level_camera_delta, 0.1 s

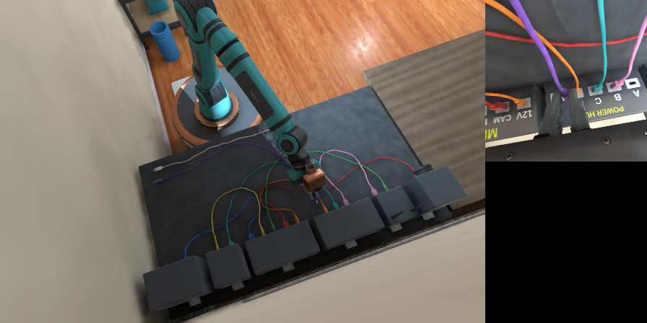R 146 1069 303, 32 65 -69, 91 0 42, 11. Camera 1133, -10 92 38, 99 11 0

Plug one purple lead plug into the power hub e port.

R495510463499511500489
